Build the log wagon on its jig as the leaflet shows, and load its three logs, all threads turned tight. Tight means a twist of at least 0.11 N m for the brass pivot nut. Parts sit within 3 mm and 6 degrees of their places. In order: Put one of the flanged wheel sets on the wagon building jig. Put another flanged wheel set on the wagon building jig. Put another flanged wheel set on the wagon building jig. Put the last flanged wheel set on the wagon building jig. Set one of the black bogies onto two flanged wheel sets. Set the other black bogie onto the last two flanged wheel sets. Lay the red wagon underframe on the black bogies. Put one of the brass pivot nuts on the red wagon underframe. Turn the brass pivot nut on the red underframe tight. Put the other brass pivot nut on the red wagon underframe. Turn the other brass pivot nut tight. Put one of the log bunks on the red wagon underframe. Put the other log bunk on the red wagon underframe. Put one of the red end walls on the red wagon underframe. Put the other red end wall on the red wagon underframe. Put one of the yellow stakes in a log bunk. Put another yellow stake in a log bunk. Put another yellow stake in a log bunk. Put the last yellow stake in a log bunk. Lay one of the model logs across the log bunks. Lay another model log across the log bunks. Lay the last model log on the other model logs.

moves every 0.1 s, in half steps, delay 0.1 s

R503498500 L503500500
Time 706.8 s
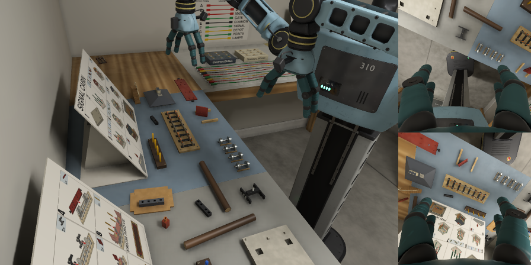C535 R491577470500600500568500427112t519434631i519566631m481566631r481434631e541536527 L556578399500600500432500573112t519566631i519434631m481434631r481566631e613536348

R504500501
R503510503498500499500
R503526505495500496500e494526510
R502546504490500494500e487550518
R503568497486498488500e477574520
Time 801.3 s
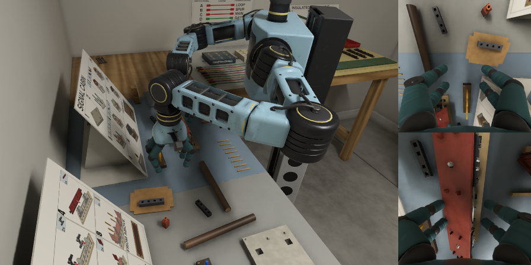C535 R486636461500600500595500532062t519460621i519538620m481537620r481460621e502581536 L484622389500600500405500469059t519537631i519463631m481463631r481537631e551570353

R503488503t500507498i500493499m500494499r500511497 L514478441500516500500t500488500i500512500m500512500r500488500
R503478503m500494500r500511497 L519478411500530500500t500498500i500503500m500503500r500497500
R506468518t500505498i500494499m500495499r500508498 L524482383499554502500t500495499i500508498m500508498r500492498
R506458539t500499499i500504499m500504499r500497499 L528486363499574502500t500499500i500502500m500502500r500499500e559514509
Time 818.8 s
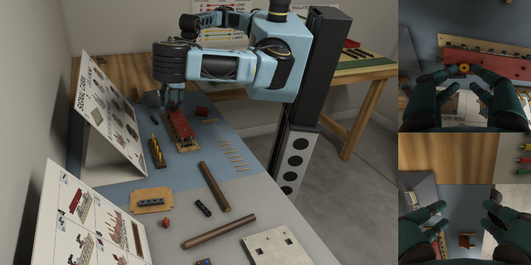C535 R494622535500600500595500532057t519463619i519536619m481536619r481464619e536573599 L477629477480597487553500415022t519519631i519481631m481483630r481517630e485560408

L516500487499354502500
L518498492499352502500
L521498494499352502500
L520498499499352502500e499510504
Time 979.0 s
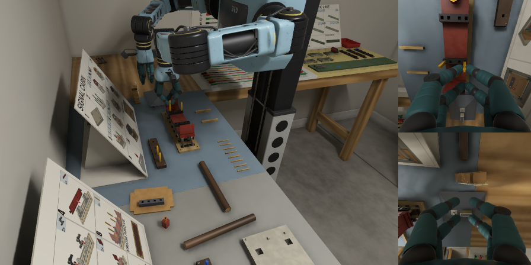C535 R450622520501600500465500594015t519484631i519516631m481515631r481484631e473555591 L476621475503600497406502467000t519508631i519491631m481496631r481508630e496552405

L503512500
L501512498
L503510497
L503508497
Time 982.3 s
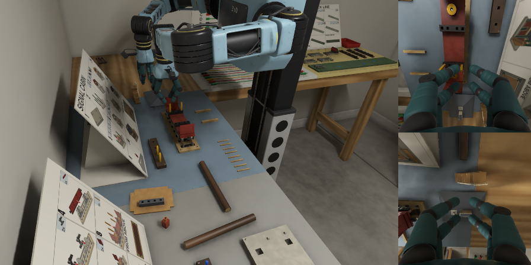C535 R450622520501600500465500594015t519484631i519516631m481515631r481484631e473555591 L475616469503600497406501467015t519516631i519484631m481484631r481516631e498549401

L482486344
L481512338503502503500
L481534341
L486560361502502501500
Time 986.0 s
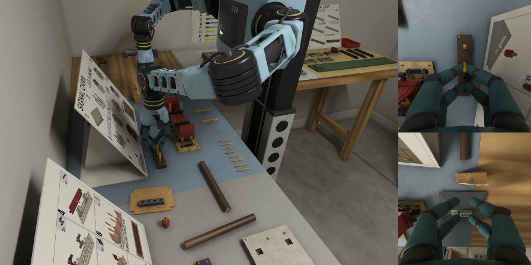C535 R450622519501600500465500594015t519484631i519516631m481515631r481484631e473555591 L470633426500600495405499469000t519508631i519492632m481496631r481508631e519554376

L530408536503500500500
L552402566
L575418597506500500500
L591444615e466484524
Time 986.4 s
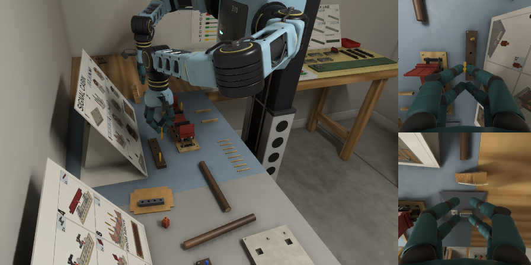C535 R450622519501600500465500594015t519484631i519516631m481515631r481484631e473555591 L474620433500600496405498469000t519508631i519492632m481496631r481508631e520549375

L595474622506500500500e454492535
L592496614e447508546
L576514592504500498500e453516542
L556524567e462518538
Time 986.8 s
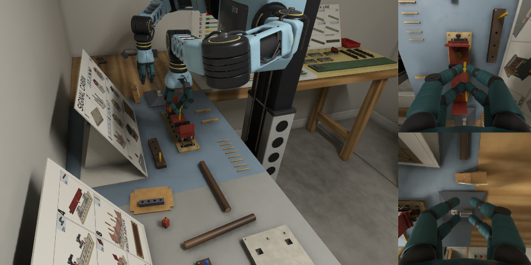C535 R450622520501600500465500594015t519484631i519516631m481515631r481484631e473555591 L488615451499600498405498469000t519508631i519492632m481496631r481508631e514548380

L535520539e479516521
L518512519e490510512
hold
hold
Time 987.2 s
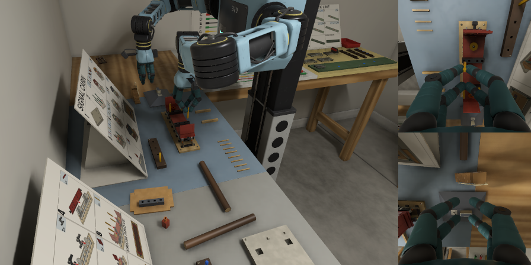C535 R450622520501600500465500594015t519484631i519516631m481515631r481484631e473555591 L494618458500600499405500468000t519508631i519492632m481496631r481508631e509550384

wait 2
L502502501
L502506501497502497500
L500510503495502496500
L500512503494502495500
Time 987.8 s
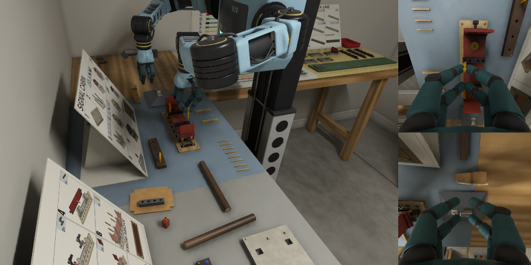C535 R450622520501600500465500594015t519484631i519516631m481515631r481484631e473555591 L494618458500600499405500469000t519508631i519492632m481496631r481508631e509550385

L500514503494502495500
L502514501
L501514498497500497500
L501514498
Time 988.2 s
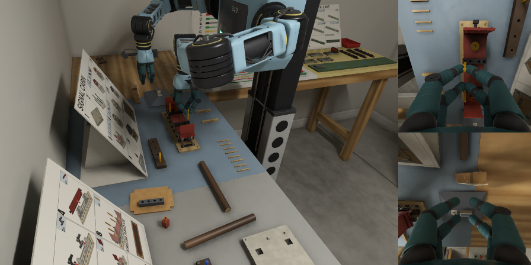C535 R450622520501600500465500594015t519484631i519516631m481515631r481484631e473555591 L493621459503600496405502470000t519508631i519492632m481496631r481508631e507551387

L503514500
L503514500
L503512500
L501510498
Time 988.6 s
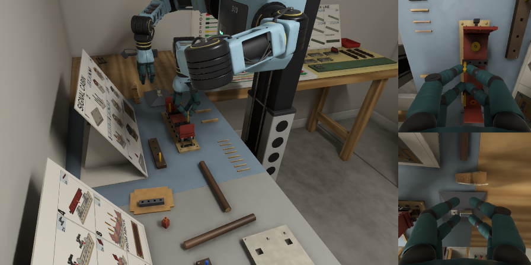C535 R450622520501600500465500594015t519484631i519516631m481515631r481484631e473555591 L493623459504600495405502470000t519508631i519492632m481496631r481508631e506553388

L501508498
L501508498
L503506500
L503506500
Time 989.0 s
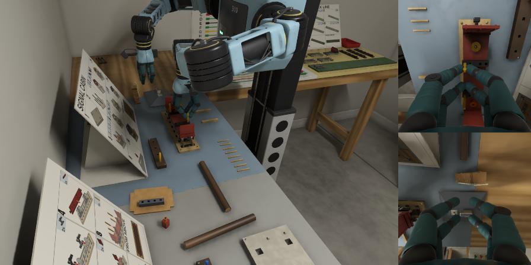C535 R450622520501600500465500594015t519484631i519516631m481515631r481484631e473555591 L493625459504600495405502470000t519508631i519492632m481496631r481508631e506553388

hold
L501500498
hold
hold
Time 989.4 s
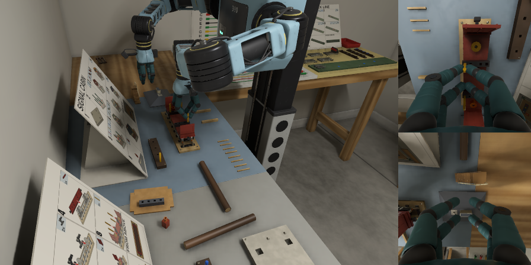C535 R450622520501600500465500594015t519484631i519516631m481515631r481484631e473555591 L493625459504600495405502470000t519508631i519492632m481496631r481508631e506554388

hold
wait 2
Lt500495498i500509497m500506497r500494498
Lt500498499i500504499m500502499r500497499
Lt500501500i500499500m500499500r500501500
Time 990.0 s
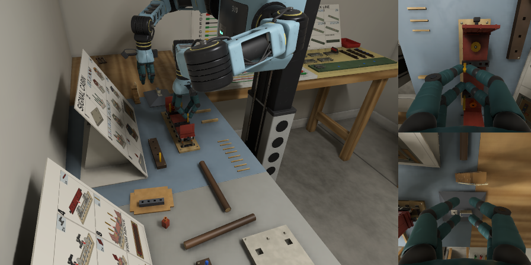C535 R450622520501600500465500594015t519484631i519516631m481515631r481484631e473555591 L493625459504600495405502470000t519508631i519492632m481496631r481508631e506554388

Lt500503500i500497500m500497500r500503500
Lt500505500i500495500m500495500r500505500
Lt500507500i500493499m500491500r500505500
Lt500504500i500495499r500504500
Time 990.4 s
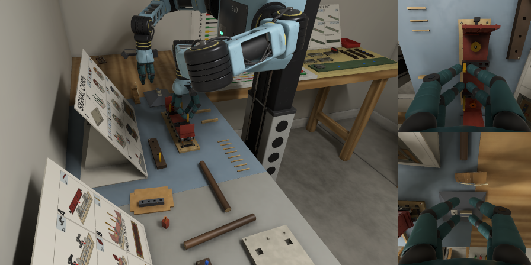C535 R450622520501600500465500594015t519484631i519516631m481515631r481484631e473555591 L493625459504600495405502470008t519512631i519488632m481492631r481511631e506554388

Lr500503500
Li500500499
L503498500
L503496500
L503488500
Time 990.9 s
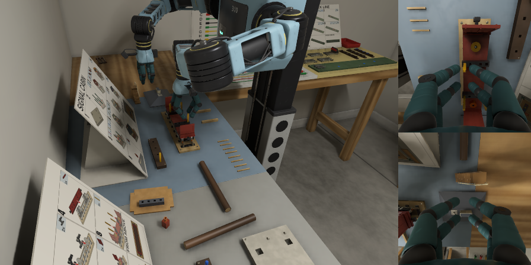C535 R450622520501600500465500594015t519484631i519516631m481515631r481484631e473555591 L493625459504600495405502470015t519515631i519485631m481485631r481515631e506554388

L503480497t500501500i500499500m500499500r500501500
L498468490
L491458477
L476458448502500501500
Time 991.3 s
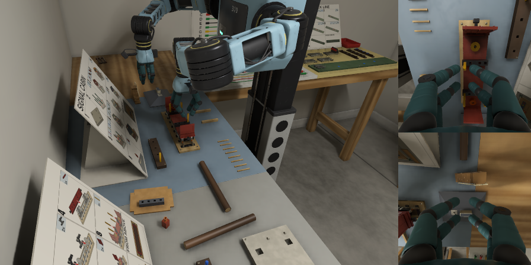C535 R450622520501600500465500594015t519484631i519516631m481515631r481484631e473555591 L493622458504600495405502469015t519516631i519485631m481485631r481515631e507552388

L461466416
L448480389503500503500
L438492373505498504500
L435508367505498504500
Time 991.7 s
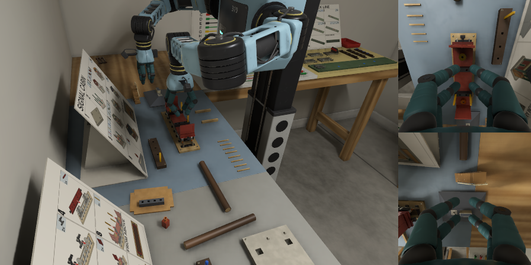C535 R450622520501600500465500594015t519484631i519516631m481515631r481484631e473555591 L487617448503600496405502470016t519516631i519484631m481484631r481516631e514549380

L435524367505498504500
L442544381
L452560400502500504500
L468566430
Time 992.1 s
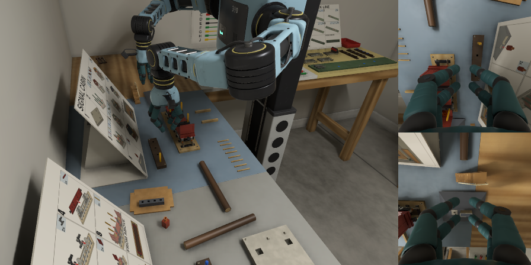C535 R450622519501600500465500594015t519484631i519516631m481515631r481484631e473555591 L477620427502600500405502469016t519516631i519484631m481484631r481516631e526549371

L481562457
L493544481500500503500
hold
L501508498
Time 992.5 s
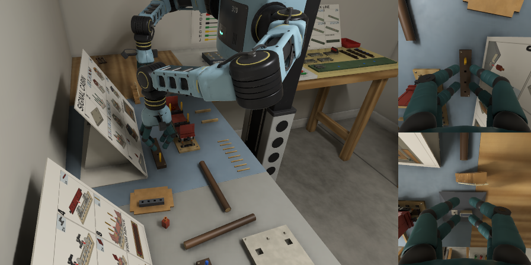C535 R450622519501600500465500594015t519484631i519516631m481515631r481484631e473555591 L472629418501600500405501469016t519516631i519484631m481484631r481516631e528553370

hold
hold
L504512501494498500500e486494507
L503522503489498501500e481502510
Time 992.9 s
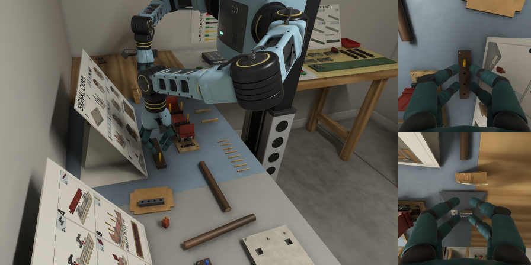C535 R450622519501600500465500594015t519484631i519516631m481515631r481484631e473555591 L472630417500600501405500469016t519516631i519484631m481484631r481516631e529553370

L503530503e480506511
L502530501
L503522500497500500500
hold
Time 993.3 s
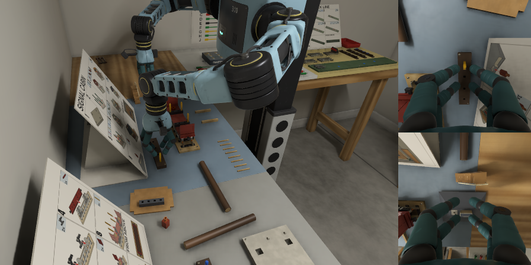C535 R450622520501600500465500594015t519484631i519516631m481515631r481484631e473555591 L472635418500600496405499468016t519516631i519484631m481484631r481516631e526554372

hold
Lt500494500i500505500m500505500r500495500
hold
Lt500494500m500505500
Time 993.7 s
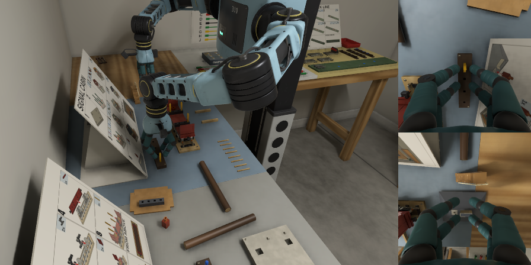C535 R450622519501600500465500594015t519484631i519516631m481515631r481484631e473555591 L472636417500600495405499468015t519515631i519485631m481485631r481515631e526554372

Lt500494500i500505500m500505500r500495500
L503500500t500494500i500505500m500505500r500495500
Lt500495500m500505500r500495500
Lt500499499i500499500m500505500r500495500
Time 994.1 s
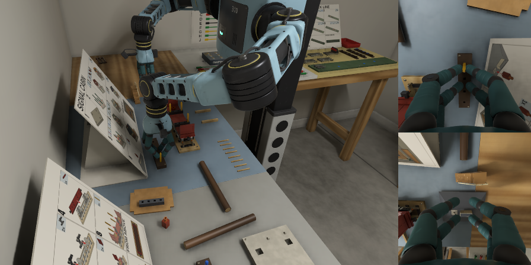C535 R450622519501600500465500594015t519484631i519516631m481515631r481484631e473555591 L472636418500600495405499468003t519508632i519490631m481491631r481509631e526554372

Lt500496498i500505498m500504499r500497499
Lt500493496i500510495m500508496r500493496
Lt500493497
Li500511496r500493496
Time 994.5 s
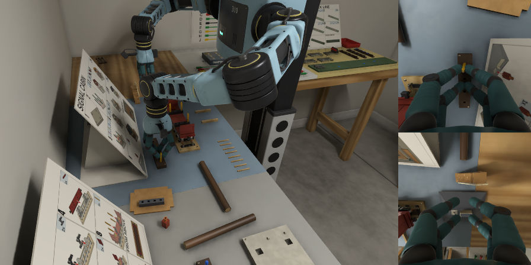C535 R450622519501600500465500594015t519484631i519516631m481515631r481484631e473555591 L472636417500600495405499468001t519507631i519489631m481494631r481507631e526554372

hold
Li500510496r500493497
hold
hold
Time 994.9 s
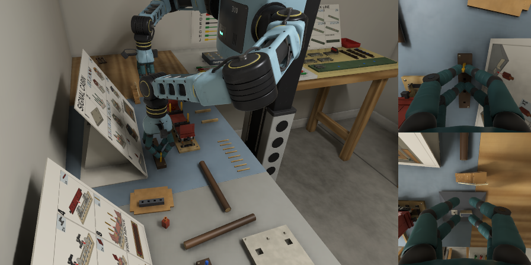C535 R450622519501600500465500594015t519484631i519516631m481515631r481484631e473555591 L472636417500600495405499468000t519507631i519490631m481494631r481506630e526554372

L502488501
L502476501
L503456508
L507442519
L518434550
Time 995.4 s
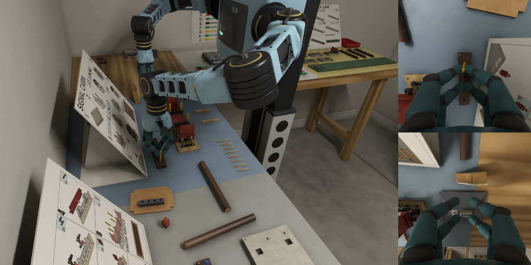C535 R450622519501600500465500594015t519484631i519516631m481515631r481484631e473555591 L472633418500600495405498468000t519507631i519490631m481494631r481506630e526553372

L526436583503500500500
L535444615
L539456632506500500500
L541468633e434496546
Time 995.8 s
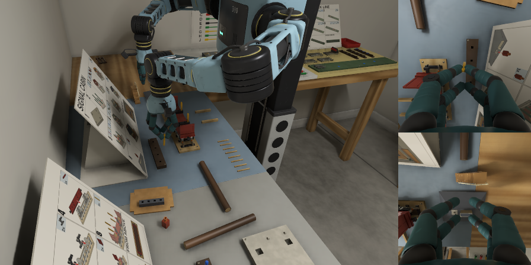C535 R450622519501600500465500594015t519484631i519516631m481515631r481484631e473555591 L475623429499600496405498468000t519507631i519490631m481494631r481506630e523550373

L539478623506500500500e436496550
L533484600e444500549
L525490575
L517494544
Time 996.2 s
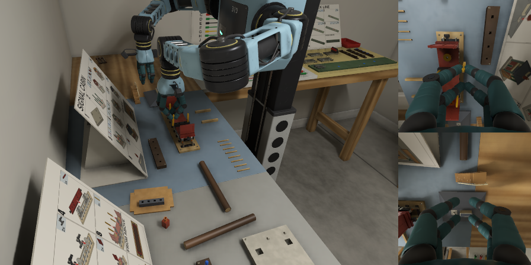C535 R450622520501600500465500594015t519484631i519516631m481515631r481484631e473555591 L481619449499600498405499468000t519507631i519490631m481494631r481506630e513550381

L510498522503500500500
hold
hold
hold
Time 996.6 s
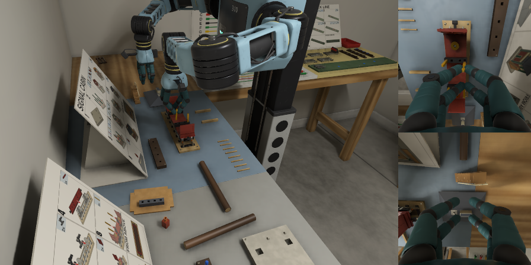C535 R450622520501600500465500594015t519484631i519516631m481515631r481484631e473555591 L483618455500600499405499468000t519507631i519490631m481494631r481506630e509550384

hold
L503504500497500503500
L502508501496498505500
L502512501495498506500
L502512501495498506500
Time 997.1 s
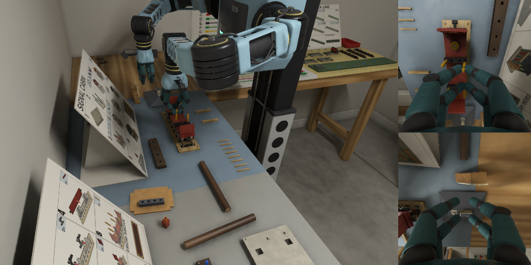C535 R450622520501600500465500594015t519484631i519516631m481515631r481484631e473555591 L483619455499600499405498468000t519507631i519490631m481494631r481506630e509551385

L502512501495500506500
L503512500
L503514500
L503514500
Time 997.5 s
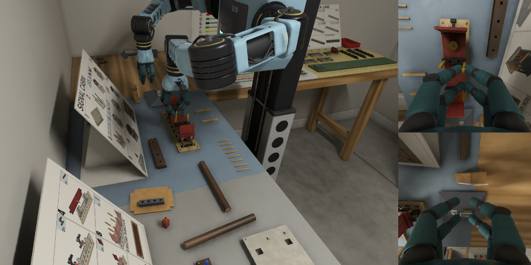C535 R450622520501600500465500594015t519484631i519516631m481515631r481484631e473555591 L483621455496600496406495467000t519507631i519490631m481494631r481506630e508551386

L503514500
L503512500
L501498498
L501494498
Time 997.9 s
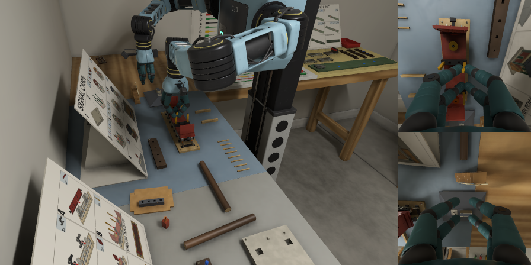C535 R450622520501600500465500594015t519484631i519516631m481515631r481484631e473555591 L483623455495600495406494468000t519506631i519490631m481494631r481506630e508552386

Lt500494498i500511495
hold
hold
hold
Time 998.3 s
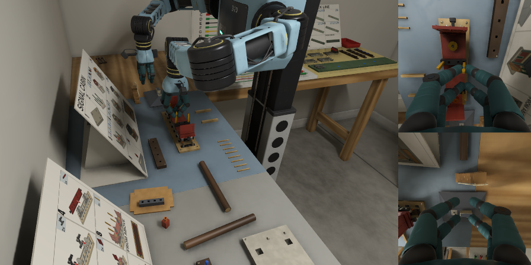C535 R450622520501600500465500594015t519484631i519516631m481515631r481484631e473555591 L483622455496600496406494467000t519507631i519490631m481494631r481506630e508552386

L503498500
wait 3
L503500500
L503502500
L501504498
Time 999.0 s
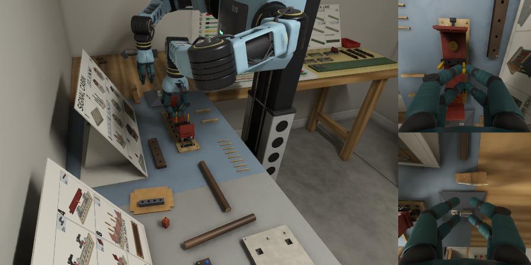C535 R450622520501600500465500594015t519484631i519516631m481515631r481484631e473555591 L483622455495600496406494467000t519507632i519490631m481494631r481506630e508552386

L501506498
hold
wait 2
L503500500497498503500
L506496500496498507500
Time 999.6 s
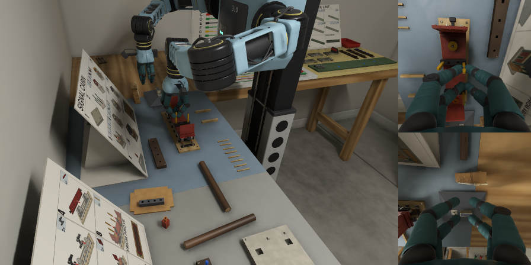C535 R450622520501600500465500594015t519484631i519516631m481515631r481484631e473555591 L483623455495600495406494467000t519507632i519491631m481494631r481506630e508552386

L507496498494498510500
L510498498491498513500
L508500499492498512500
L508504499
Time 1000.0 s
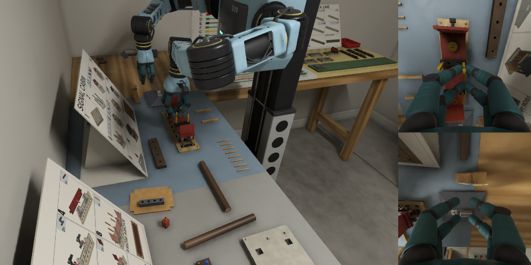C535 R450622520501600500465500594015t519484631i519516631m481515631r481484631e473555591 L483622455491599492406489467000t519507632i519491631m481494631r481506630e507552387

L506506500
L504506498
L501508498
L503508500
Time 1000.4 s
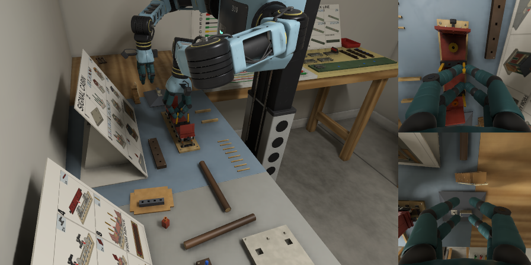C535 R450622520501600500465500594015t519484631i519516631m481515631r481484631e473555591 L484623455488599490407485466000t519507632i519491631m481494631r481506630e507552387

L503508500
L503506500
L503506500
L504506498
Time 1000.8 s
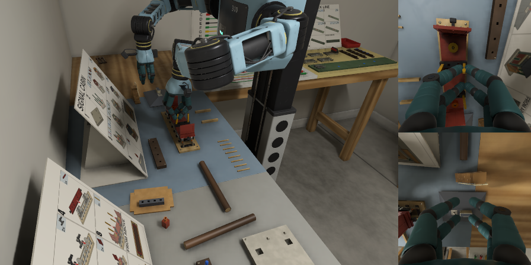C535 R450622520501600500465500594015t519484631i519516631m481515631r481484631e473555591 L484624455488599490407485466000t519507632i519491631m481494631r481506630e507553388

L504506498
L503502497
hold
hold
